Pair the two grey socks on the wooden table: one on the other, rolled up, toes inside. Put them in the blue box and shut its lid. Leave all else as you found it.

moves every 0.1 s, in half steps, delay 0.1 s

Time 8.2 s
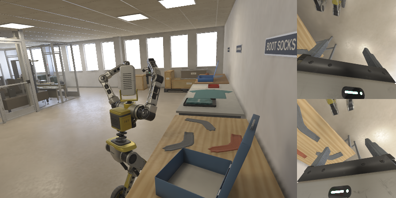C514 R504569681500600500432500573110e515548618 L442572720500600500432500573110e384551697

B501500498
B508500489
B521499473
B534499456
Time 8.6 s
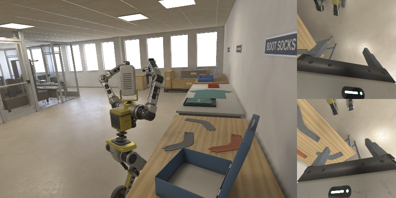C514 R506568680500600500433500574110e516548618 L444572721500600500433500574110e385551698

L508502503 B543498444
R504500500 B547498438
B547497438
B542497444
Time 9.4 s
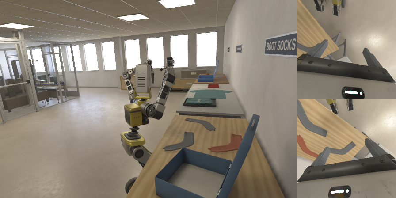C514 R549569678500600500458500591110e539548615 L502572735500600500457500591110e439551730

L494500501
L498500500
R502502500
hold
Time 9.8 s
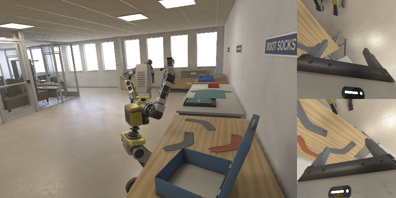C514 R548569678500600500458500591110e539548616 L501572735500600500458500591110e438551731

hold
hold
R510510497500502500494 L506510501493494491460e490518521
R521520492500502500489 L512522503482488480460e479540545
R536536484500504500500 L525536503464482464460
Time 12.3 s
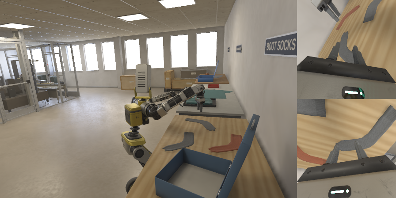C514 R614634650500600500488500599048e573577591 L588634705539545420428570504040e497628757

R563564473500510500500 L533584508587510541500
R562562475500508500500 L528570513588512533500
R560558475500508498500 L522554516585512525500
R548548481500506498500 L516534516572510518500
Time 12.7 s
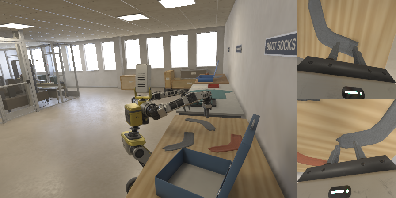C514 R628648644499600500495500600042e578588593 L597652706512592463415529544040e520612740

R533532486500504498500 L509516513552508512500
R519518492500502498497 L505506510529504507500
hold
R500500500500500500500 L500500502504500500500
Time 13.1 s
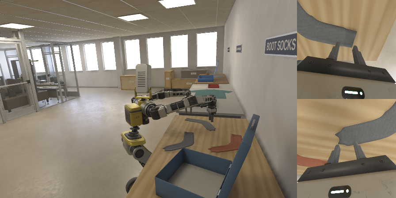C514 R636656641500600500498500600039e580594596 L599656708502600502416501555040e528606725

L500500502
hold
hold
hold
R500518502 L500518498498500500500
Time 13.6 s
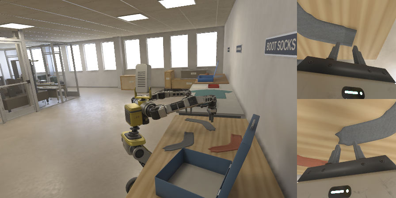C514 R636656641500600500498500600039e580594596 L599656708502600503416500555040e529606725

R502538502 L500540496
R502558502 L500558496498500502500
R500566504 L500566496498498502500
R500556502500502500500 L500556496
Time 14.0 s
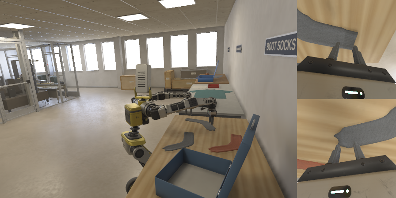C514 R637664641500600500498500600039e581598596 L599664708501600502416500555040e529610725

R500540500 L500540498
R500524500 L500524500
R498516500 L500516500
R500508502 L500508500
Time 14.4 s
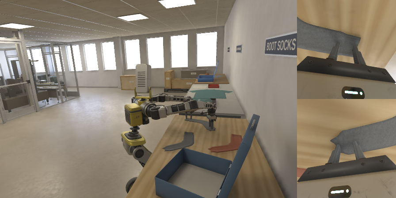C514 R636674641500600499499501600039e582603597 L599674707501600502416500554040e529615724

hold
hold
hold
R500504500 L500504500
R500506500 L500506502
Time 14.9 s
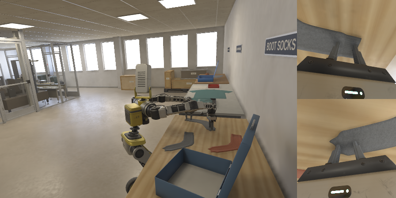C514 R637675642500600500499500600039e582604597 L599675707501600502416500554040e529615724

R500506500 L500506502
L500502500
hold
hold
R500504500 L500504500
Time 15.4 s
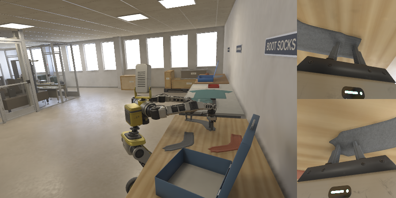C514 R637676642500600500499500600039e582604597 L599676707501600502416500554040e529616724

R500506500 L500508500
R500506500 L500508500
hold
hold
R500506502500500500490 L502508498500500500490
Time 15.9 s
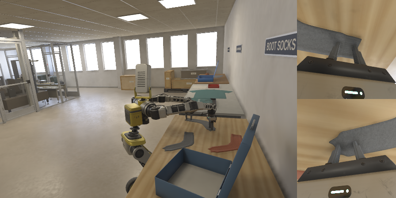C514 R636676642500600500499500600039e582604597 L599676707501600502416500554040e529616724

R501506506500500500490 L506508497500500500490
R499506512500500502490 L509508493498500500490
R500506516500500502490 L515508490498500500490
R500506520500500500490 L517508488500500500490
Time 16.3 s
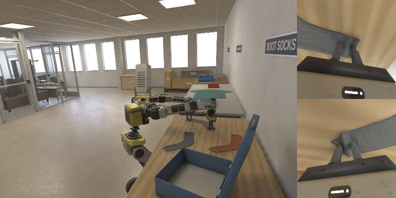C514 R636676643500600500499500600019e582605598 L601676707501600501416500554020e530616723

R500506518500500500491 L515508488500500500490
R499506512500500500491 L511508493500502500491
R499506506500500500495 L506508495500502500495
R500506502500500500495 L502508498500500500495
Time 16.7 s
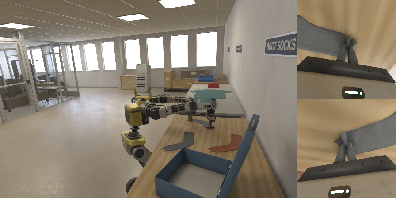C514 R636676646501600500499500600004e582606601 L603676705501600502416500555004e532616717

R500506502
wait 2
R500496500 L502500498500500500490
R500486500 L500488498
R500464500 L498466500
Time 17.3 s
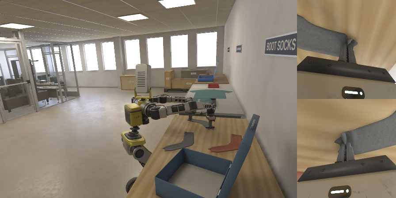C514 R636676646500600500499500600004e582605601 L603676705501600502416500554003e532616717

R498442498 L498442502
R496424498 L496424502
R492416497 L492414505498502500500
R482408498500502502500e491448489 L487410507498504500500
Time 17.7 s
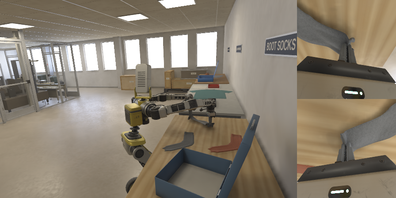C514 R636664646501600500500500600004e581600600 L603664705501600502416500554003e531610718

R474408499500504502500e486444485 L479410508500504502500
R458418501500506500500e485444473 L467418512500506502500
R440434503498510500500 L459430515500510500500
R424452504498512500500 L448450518500512500500
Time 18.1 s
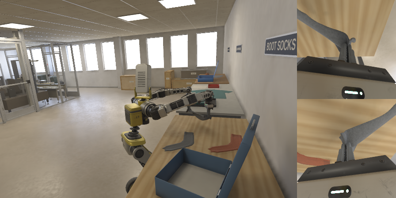C514 R630645646500600501502499600004e578588595 L598645707501600501418500557003e528600724

R412468506500514500500 L440470519498512502500
R406484506500514502500 L436484519498514502500
R402494507500514502500e482472464 L434494519498514502500
R400502509500514502500e481474470 L434502519498514502500
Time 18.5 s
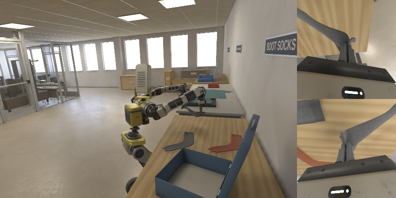C514 R611637647501600500512500599004e575580585 L586637711501600501424500565003e520597737

R400508509500516502500e483478476 L436510519498514502500
R408516508500514502500 L440516519500514502500
R420520509500512500500 L447520516500512502500
R440520507500508502500 L461518510500510500500
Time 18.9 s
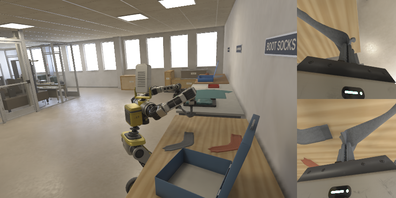C514 R590638649501600500523500597004e571575580 L571638715500600500431500573003e509599749

R462514504500506502500 L477514507498506500500
R482508502 L490508503
hold
hold
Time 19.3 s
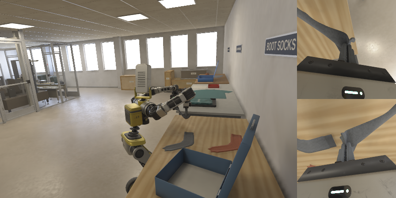C514 R581641650500600500528500596004e570574580 L565642717500600500435501576003e505601754

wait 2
B500500495
B500500486
B500500475
R502500498 L500500498502502500500 B500500466
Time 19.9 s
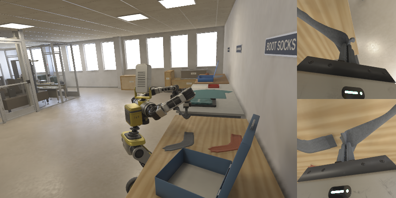C514 R581641648500600500529500596004e569574578 L567642715500600500436500577003e507601753

B500500457
R500500498 B500500449
B500500441
R500500498 L502500498 B500500435
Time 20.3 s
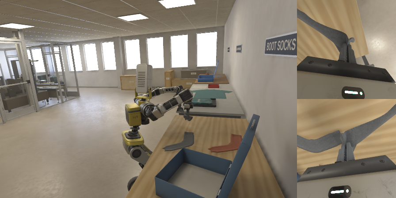C514 R581641634500600500541500591004e561574566 L576642702500600500447500585003e521601747

B500500430
B500500426
B500500423
B500500421
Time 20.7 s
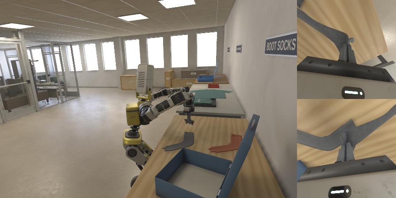C514 R578641611500600500560500580004e543574549 L587642679500600500466500594003e543601734

B500500421
B500500422
B500500425
B500500429
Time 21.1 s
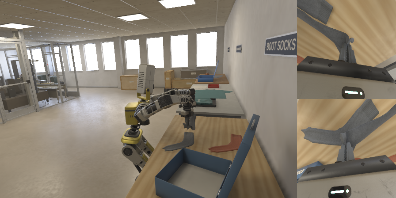C514 R568641586500600500577500564004e520574534 L594642650500600500490500599003e565601715

B500500433
B500500439
B500500447
L500500502 B500500455
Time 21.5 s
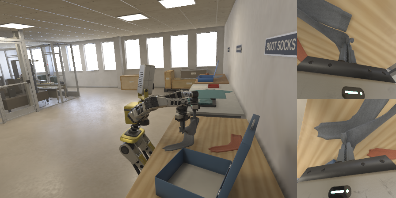C514 R555641568500600500589500546004e497574527 L593642625500600500511500599003e578601694

B500500464
R500500502 B500500473
L500500502 B500500483
R502500502 B500500492
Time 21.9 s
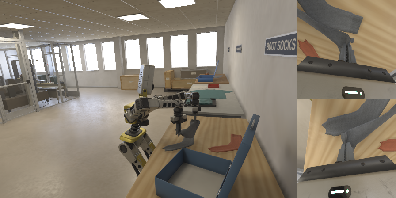C514 R547641559500600500593500536004e484574525 L591642611500600500522500598003e584601682

L500500502
hold
hold
hold
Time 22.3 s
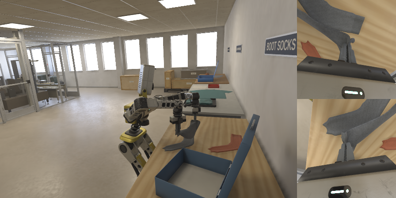C514 R546641558500600500594500534004e483574525 L591642610500600500523500597003e585601681

R500508496 L502508496
R497518490 L501516490
R496530482500502500500 L500528482
R494538481500504500500 L500538480
R487540489 L495542489
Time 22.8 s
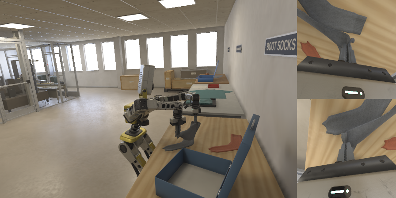C514 R545645556500600500594500534004e482576524 L591645608500600500523500597003e585602679

R480538500 L486538500
R473538515 L477536515
R472536523 L472536523
R471536525e500502500 L471538527
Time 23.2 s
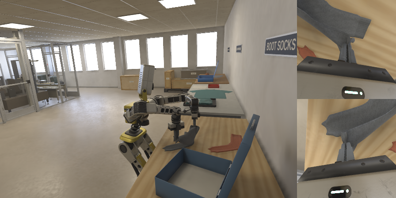C514 R541654556500600500594500533004e481579521 L588654608501600500523500597003e585606679

R473538525e502502500 L471538525
R476540523e508506499 L474540523
R478544521 L478544521
R482548516e513526493 L484548516
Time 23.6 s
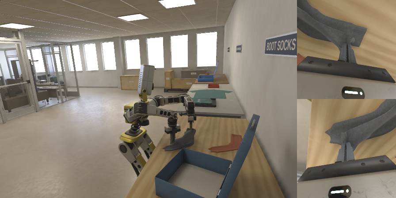C514 R535662561500600500594500533004e482580521 L582662613501600500523500597003e585610685

R485548512500500500509e511538487 L487548513500500502510
R489538509 L491538509
R492526505500500500519 L495528509500500500518
R490514499 L499514510
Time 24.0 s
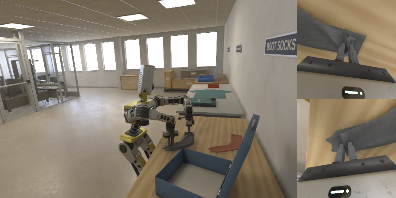C514 R532672564500600500594500533013e485586519 L579672616500600500523500597013e585615688

R488506497500500500508 L501504512500500500509
R487498495 L503496512
R489490495 L503490512
R492472497 L501472510
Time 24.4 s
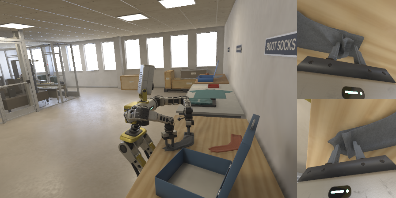C514 R530674564500600500595500533040e483587519 L579674619500600500523500597041e585616690

R494452499 L501452506
R496432498 L500432502
R500420500 L500420500
R500432500e477472507 L500432500
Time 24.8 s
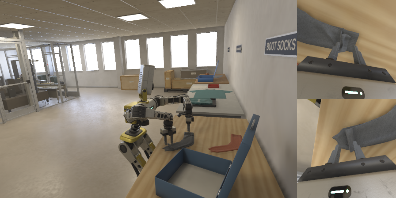C514 R528664563500600500595500533040e478583518 L579664620500600500523500597041e585612692

R500454500e485478506 L500454500
R500476500 L500476500
hold
hold
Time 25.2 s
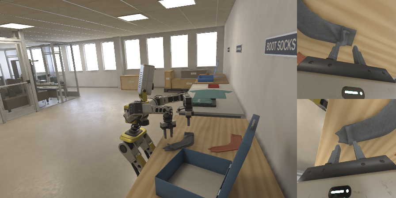C514 R528653563500600500595500533040e474579519 L579653620500600500523500597041e585607692

hold
R500498500 L502498500
R500490500e500488500 L500490500e500482502
R502476500e500474500 L500476500e500468502
R500464500e500464500 L500464500e500462502
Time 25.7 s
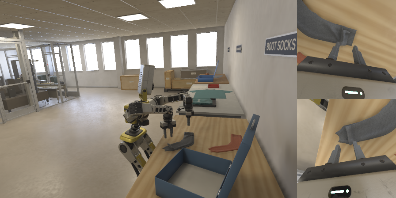C514 R528652563500600500595500533040e474578519 L579652620500600500523500597041e585605691

R500454500e498460500 L500456500e500460500
R500448500e496458500 L500448500e500456500
R500454500e498460500 L500454500e500458500
R500464500e500462500 L500462500e500462500
